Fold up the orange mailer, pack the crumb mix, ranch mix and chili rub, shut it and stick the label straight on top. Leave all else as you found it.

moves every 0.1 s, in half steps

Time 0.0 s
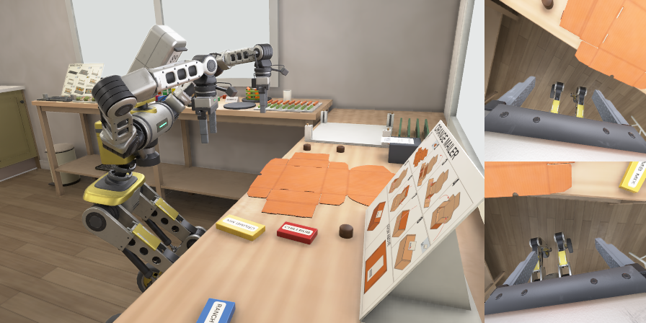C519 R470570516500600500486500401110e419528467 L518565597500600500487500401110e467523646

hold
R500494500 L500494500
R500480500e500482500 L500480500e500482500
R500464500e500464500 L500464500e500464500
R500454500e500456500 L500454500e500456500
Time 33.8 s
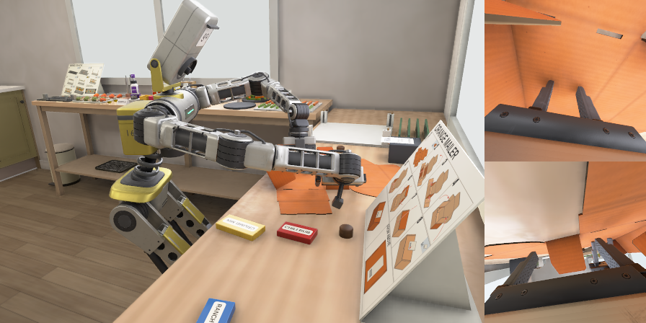C519 R568607503511556582401501513110e492564459 L545613540498596473600500492044e516542617

hold
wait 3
R503502499
hold
R504502500
hold
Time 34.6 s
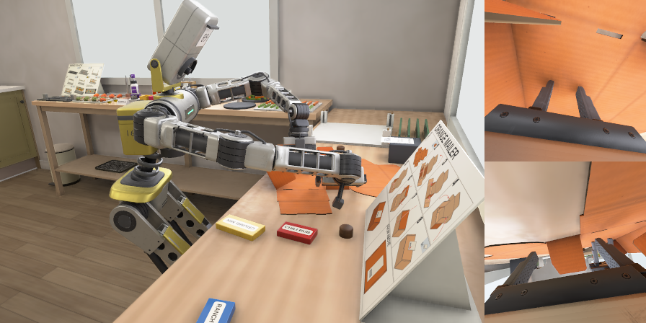C519 R569608502511556582401500513110e492564460 L545613540498596474600500492044e516542617

hold
R500504506500498500500
R495506541500492500500
R490506571502488501500
R481496555508492501500e496496494
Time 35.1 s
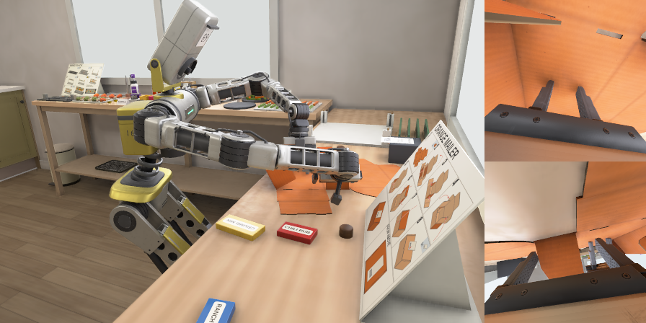C519 R567608513506555583400500507110e493565462 L545613540498596473600500492044e516542617

R473482520515498499500
R470466499518500498500
R468460500519500501500
R460456504521500508500
R451452505524498516500
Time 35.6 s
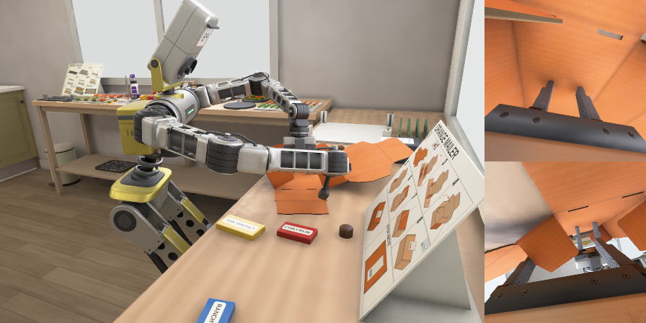C519 R558598514506540592400497508110e486563451 L545613540497596474600500491044e516542617

R445458505523498519500
R443468504521500519500
R441482503514500518500
R438496504509500516500
R437512508503500508500e457500466
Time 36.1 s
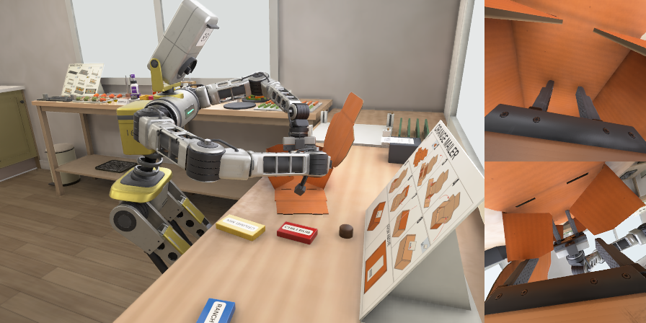C519 R544591515503528596402484508110e475564441 L545613540498596474600500491044e516542617

R441526509501498498500e461502472
R463528507499498491500
R489526502499498487500
R515522499499498485500
R531526497498498484460
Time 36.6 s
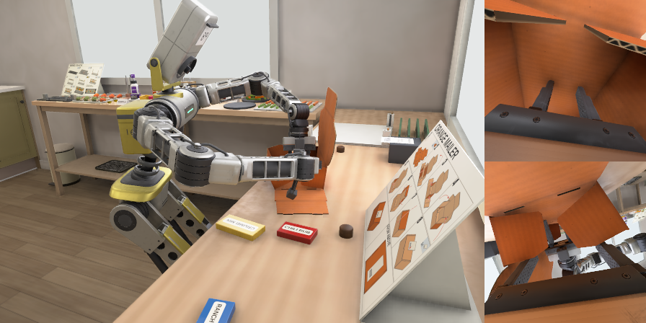C519 R539593516506526596400496507110e469565437 L545613540498596474600500491044e516542617

R525528497495498490460
R510530495495500496460
R503518497498502499489
L503516503
R503516499 L502488507
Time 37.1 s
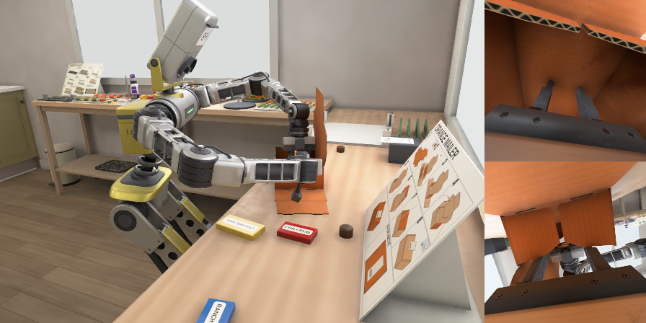C519 R540595516507527596400500507066e471566438 L545613540497596474600500491044e516542617

R503518499 L501454513502498501460
R503520499497500501500 L495418518501500498460
L489406528497500497476e478448541
L490414550488504493500e469456576
L491430567480508486500
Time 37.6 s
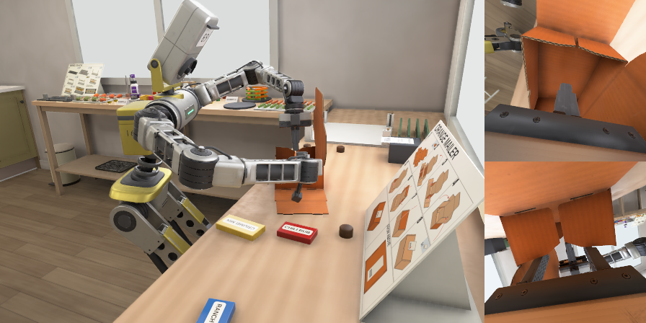C519 R540595516507526596400500507066e471567439 L543591549502595468599495490000e511531628

L496458584473508481500
L498486595473508481500
L500500601473510481500
L500504601473510481500
L498514600473510481500
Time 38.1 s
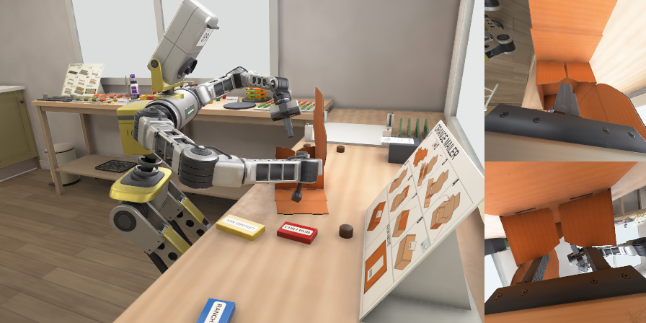C519 R540595516507526596400500507066e471567439 L542588576515582444595473486000e494540662

L494526599473510481500
L492538593473508481500
L489544590475508482500
L490548588475510482500
L490550588473510481500
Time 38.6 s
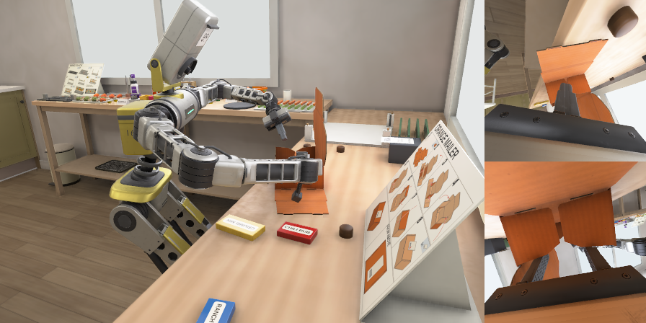C519 R540595516507526596400500507066e471567439 L539597599522564426588455487000e468554680

L490552588477508483500
L488556581482508485500
L490570554490506492500
L495582519
L496566464
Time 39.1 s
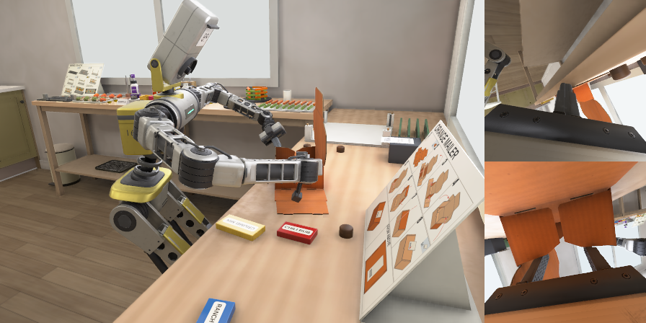C519 R540595516507526596400500507066e471567438 L536617615524550417583445490000e461558682

L496534428
L499488440
L509456471500502500500
L532458489500516500500e536490490
L548476493500528500500e574490475
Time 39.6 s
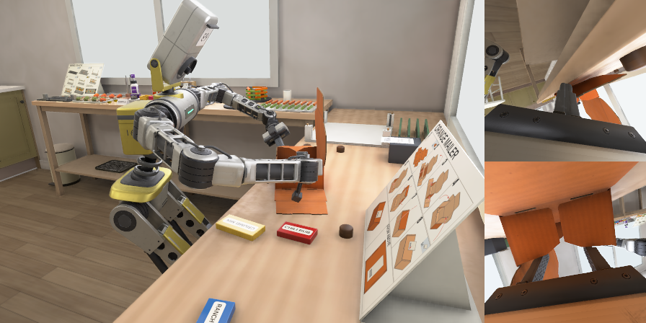C519 R541595516507527596400500507066e471566439 L539612604517550415581444483000e467558680

L538488495500522500500e554496478
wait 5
L503502499
hold
hold
hold
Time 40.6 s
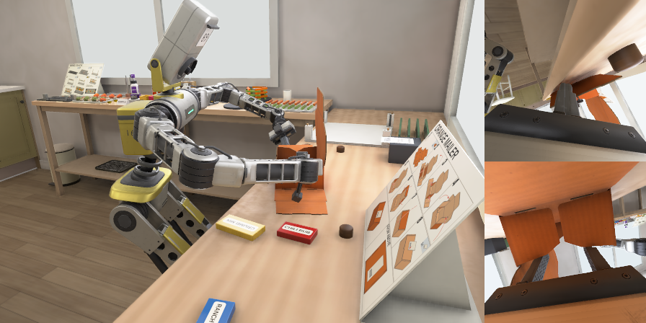C519 R541595516507526596400500507066e471567439 L543611604511550414580444478000e475558677

L524492494503506497500
L545484487505510493500
R503518497 L554480487505512493500
R503518497497500501503 L550478487505512491500
L532460482509520486500
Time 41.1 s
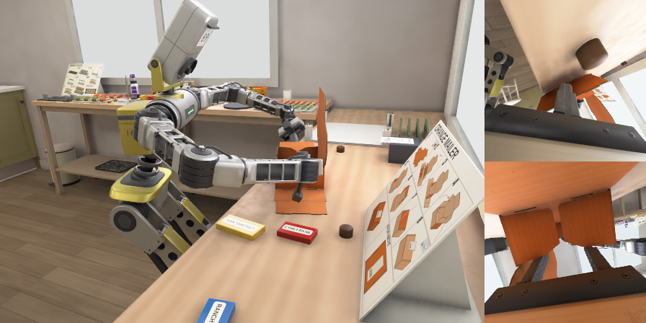C519 R541595516507526596400500507068e471567439 L553607601507553415575441469000e484557672

L512446479513526483500
L503450475512524485500e519470484
Re504496501 L500462477509518488500
L499468476508516490500
L499468476508516490500
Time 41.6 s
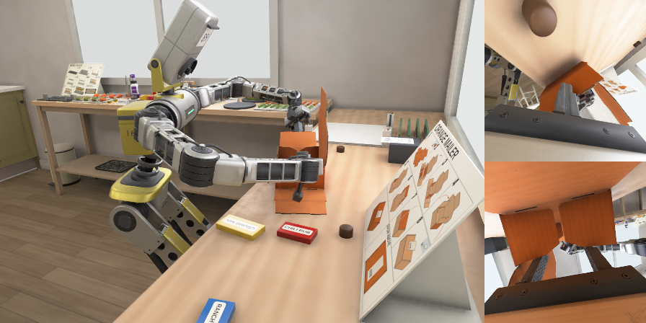C519 R541595516507526596400501507068e471566439 L554595595497561421558436449000e490551667

L496468471508516490500
L498468467506516490500
L496470464505516491500
L496470464508514490516
L497472463516512485500
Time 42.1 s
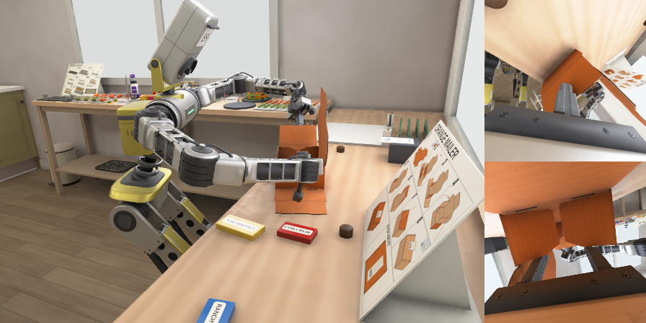C519 R541595516507526596400501507068e471566439 L553586587492567426544436437006e494546663

L497478463525512480530
L498486461528510477500
L498492461529510475520
L497498463529510475500
L497500463526510476516e512458468
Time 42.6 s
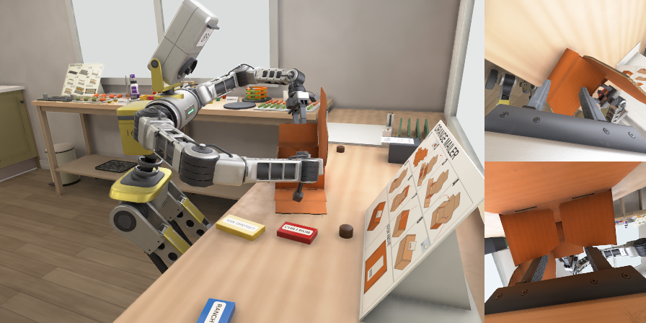C519 R541595516507526596400501507068e471566439 L552582576503584446523447418056e498536656

L495500462526510476500
L497502463528510477504
L497512458528510477500
L496522455528510477500
L494532459528510477500
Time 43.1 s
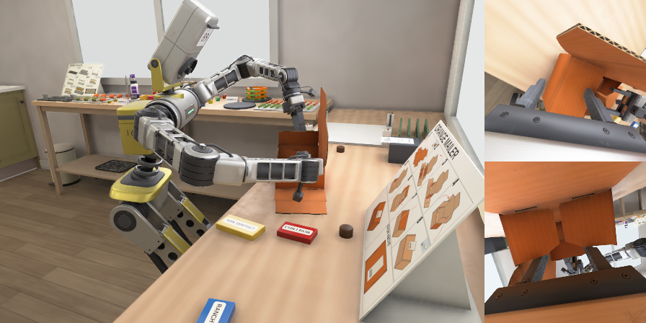C519 R541595516507526596400501507068e471566439 L550583565520593469504467406076e502525644

L496540466528512477500
L497544475528512477500
L498548484528510477500e510476442
L500548496528510478500
L500546504522508481492
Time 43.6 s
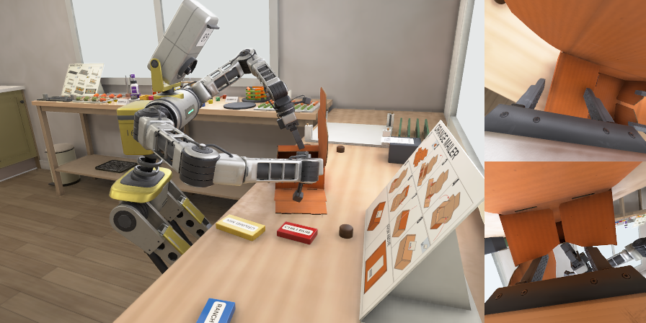C519 R541595516507526596400501507068e471566439 L550593559538592488491491401075e505519629

L501544513512504490500
L502540518505502498480
L502532522
L505522527501500503485
L504512529
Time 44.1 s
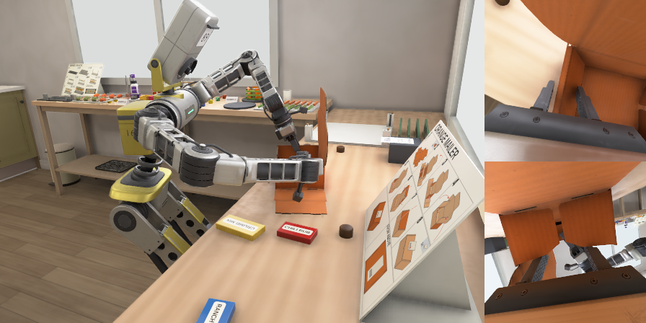C519 R541595516507526596400501507068e471566439 L550603564544590494487499401040e507521629

L505508526502498501494
L503526514e508524512
L502544501502500501492e518540503
L501544496
L501532496
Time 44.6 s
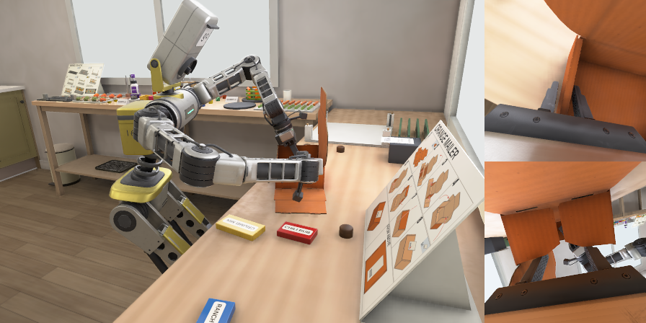C519 R541595516507526596400501507068e471566439 L550609565544590494487500401027e509527630

L503516497
L503504499500498500485
L503500499
L504498501502500501492
L503494499502500501493
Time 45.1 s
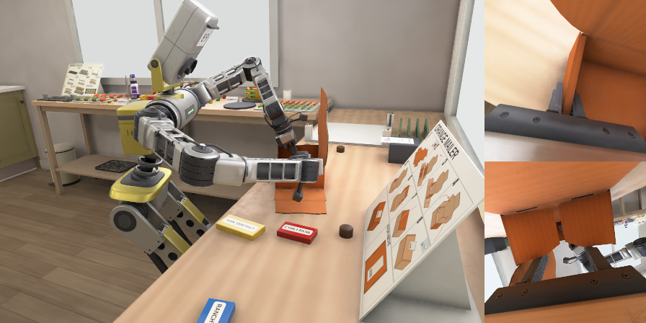C519 R541595516507526596400501507068e471566439 L550610565543590494488500401009e509527630

L503492497500498500495
L501494496500498500495
hold
hold
L508508495498500499507
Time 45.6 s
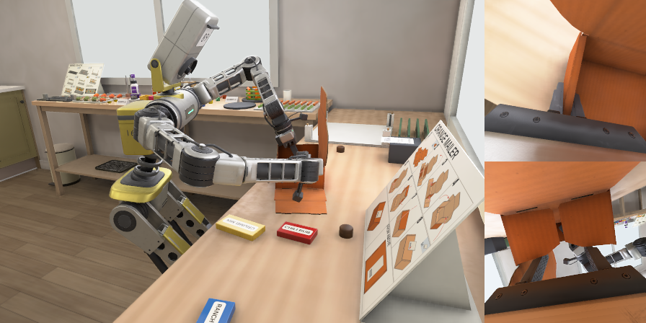C519 R541595516507526596400501507068e471566439 L550609565543590495488501401009e509527629

L513516494
L510518495
L507522498
L505524498
L504524500500496500536
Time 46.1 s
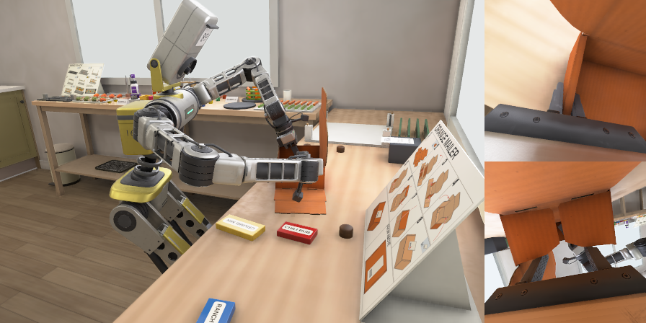C519 R541595516508527596400501508068e471566439 L551610565544590494487500401009e510528629

L506524500504496500500
L507520505510494497500
L507522509519490496500
L508524514525488497500
L506528511522488498500
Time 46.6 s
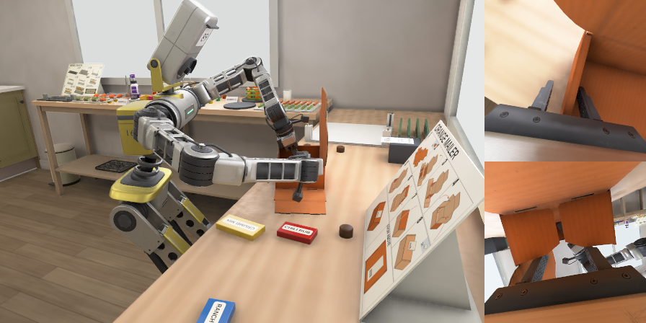C519 R541595516508527596400501508069e471566439 L551611567544590506491511401045e510527624

L507530509517490496500
L507534505510492495500
L506536500
hold
hold
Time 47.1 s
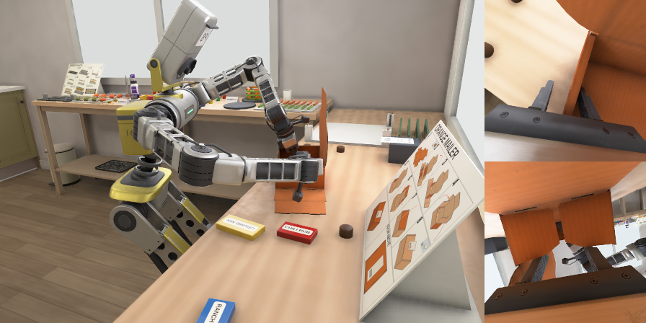C519 R541595516508527596400501508069e471566439 L551611568544589512494517402045e511527621

L504504489492504503500
L501476481481512510491
L498460484482510514500
R500518496 L492462488486508520484
R502498484 L496480494492504516500
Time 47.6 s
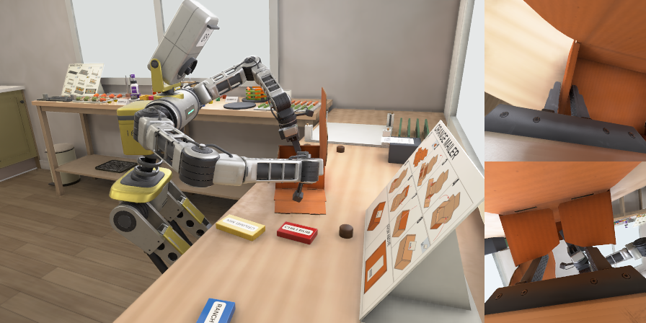C519 R541595516507527596400500507068e471566439 L550604564532595496485501401020e509527629

R503480465496498500500 L499494497496500505487
R498476437492496488500
R490484419488492476460 L500500500500500500500
R487492410483488472460
R487494410483488472460
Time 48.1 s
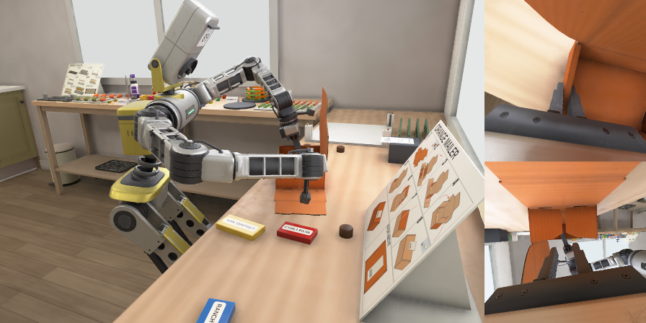C519 R539590496506536593402517499027e466562435 L550604564530595495485500401009e509527630

R489498410484488470471
R489504410484488470500
R494508410484488470500e488488493
R496512411483488472500 L500500500498500499500
R496518411481488471500 L499500502494500500500
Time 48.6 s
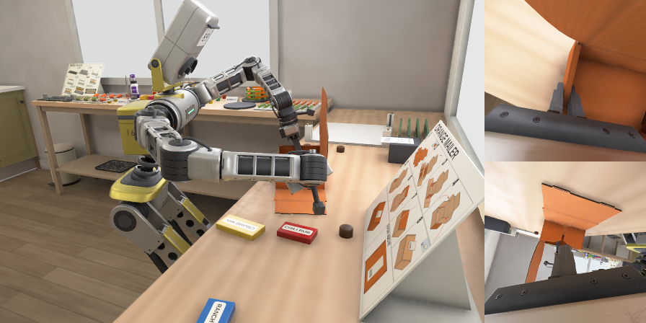C519 R537592471508549587411543484000e461559432 L550604564530595495485499401009e509527630

R495528417482488469500 L500500504489500502500
R496550437484488470500 L502500507486500503500
R496570460485490473500 L500500504485500501500
R501564503489494483500 L501500503491500501500
R506548541
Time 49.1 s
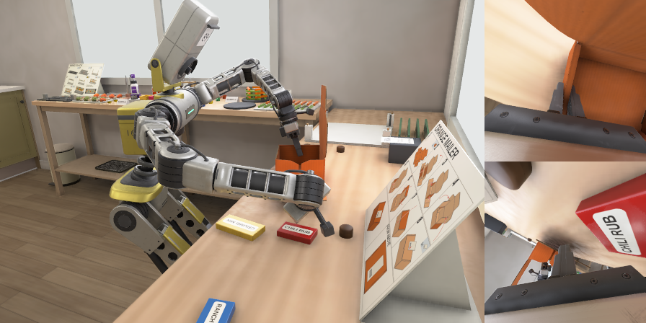C519 R537606462512557581424558471000e460563432 L550604565529595485485489402009e508529637

R510532557
R508520552
R503508531 L499500497505500498500e501490485
Re502494501 L498500495511500498500e504486474
R500500500 L498500493513500499500
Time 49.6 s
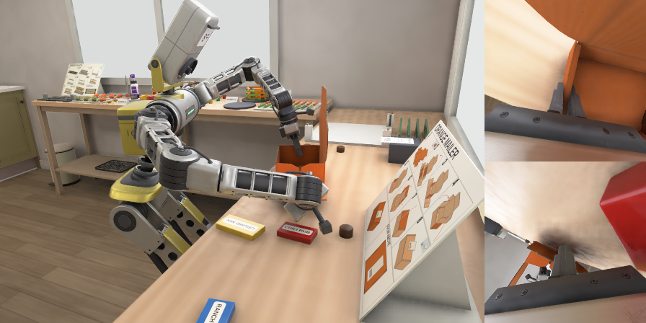C519 R538610471512558581424558470000e460564432 L550604565530595491485495401009e508528634

L500500496511500498500
L501500498507500498500
hold
hold
hold
L498500499503500499500
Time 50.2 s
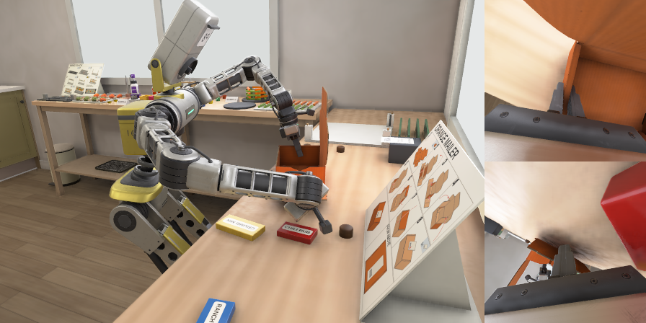C519 R538610471512558581424558471000e461564432 L550604564530595495485499401009e509527630

hold
L500500500
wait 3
L499500502
R498498499
hold
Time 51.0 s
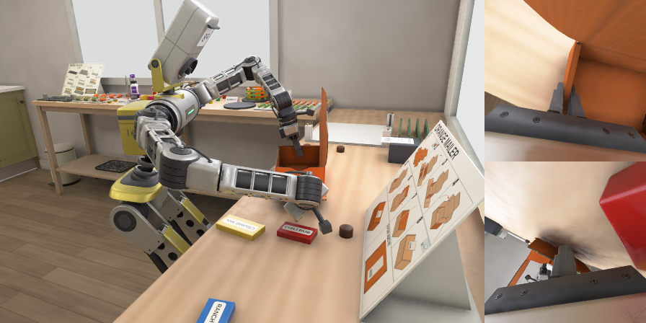C519 R538610471512558581424558471000e460564432 L550604564531595495485500401009e509527630

hold
hold
R501490503497496497500
R502476505495492492500
R504456512492490488500
R505442521490490488500
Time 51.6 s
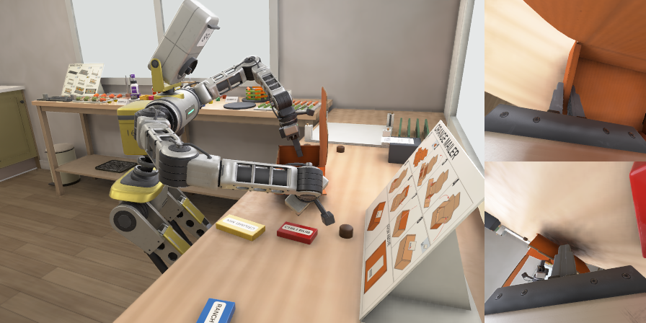C519 R538604472512560579429560465000e460562432 L550604564531595495485500401009e509527630

R505434532490490488500
R506432541490488488500
R509434555490488488500
R510438564488488487516
R508454557480488486500
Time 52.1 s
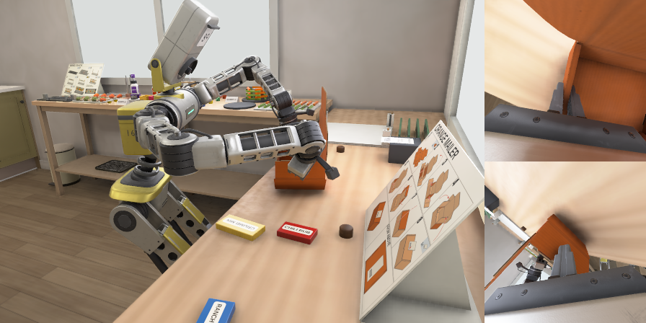C519 R540587485511567573441564451002e463555433 L550604564531595495485499401009e509527630

R505470543472490483534e514464509
R505484538468490483500e515466510 Le500496496
R505490538468490483520
R507496539468490483500
R505500536466490483516
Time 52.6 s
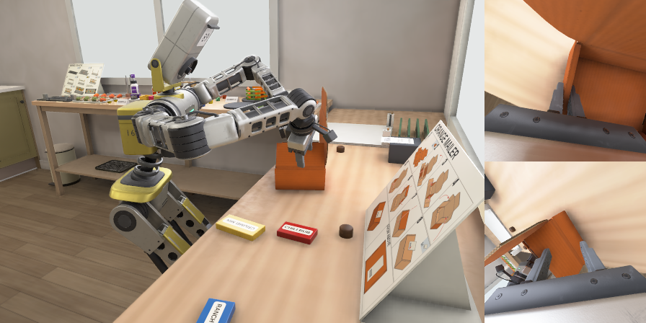C519 R542582495516582554455555430056e468547436 L550604564531595495485500401009e509526630

R505498536466490483500 L500500500500500500500
R505500538468490483504
R506510541467490485500
R506520545467490485500
R505530543466490483500
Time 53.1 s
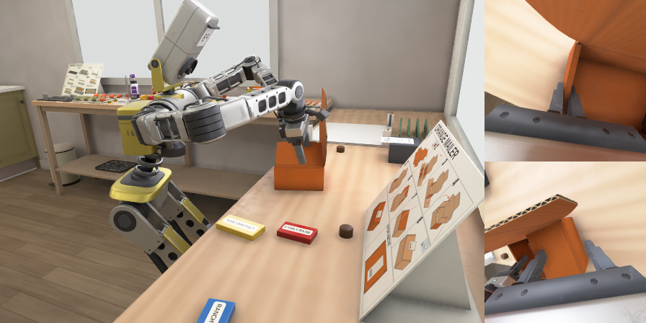C519 R544584507527593525470533410076e477541444 L550604564530595495484500401009e509526630

R504538536466488483500e531480536
R501542524467488485500
R501546515467490485500
R499546504469490486500
R498546495473492487492
